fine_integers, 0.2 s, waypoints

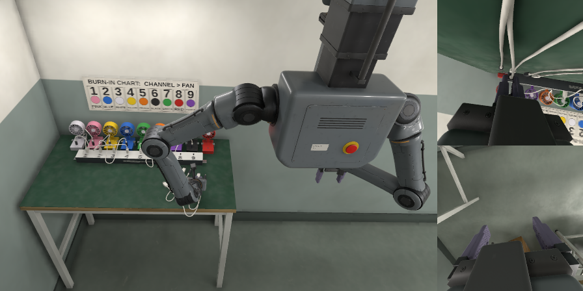R 219 -235 126, 0 0 -100, 0 -100 0, 94. L 302 378 43, 83 -14 -55, 16 99 0, 11. Base. Camera -762 420 1133, 77 -9 -63, -7 -100 7
21904,-23472,12637,-31412,2,-20,9400,30206,37752,4318,1718,21427,-996,1079,0,0,0

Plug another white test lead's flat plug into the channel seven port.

21875,-23427,12623,-31410,4,-17,9400,30441,37337,3510,1802,21424,-1038,0,-1,2,1
